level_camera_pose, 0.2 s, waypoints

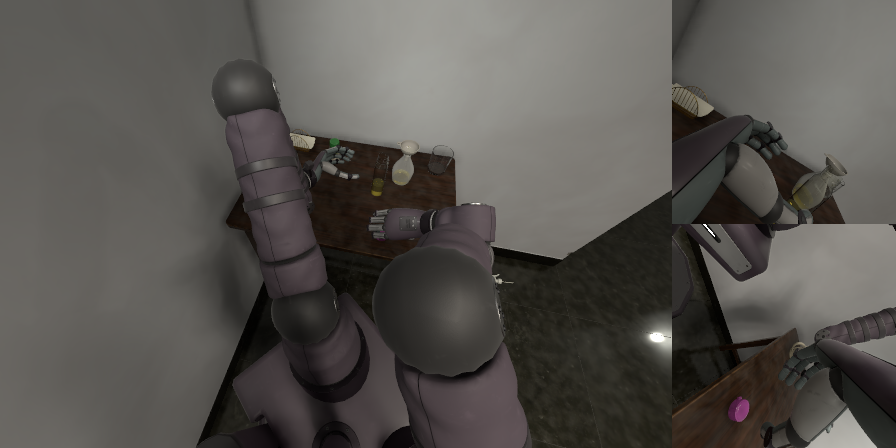R 155 624 402, -4 82 57, -100 0 -6, 60, tips 15 4 139, 21 79 141, 4 80 140, -12 80 136, -27 83 121. L 54 610 646, 96 24 15, 14 6 -99, 86, tips 15 8 139, 21 -92 141, 4 -92 141, -12 -92 136, -28 -95 121. Camera 1431, 0 83 56, 100 0 0
R539656351496582557400500494060t500500500i500500500m500500500r500500500l500500500 L514652411596524515514506401086t500500500i500500500m500500500r500500500l500500500

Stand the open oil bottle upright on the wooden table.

R539656351496582557400500494061t500499500i500501500m500501500 L510650411596524515514506401086t500501500
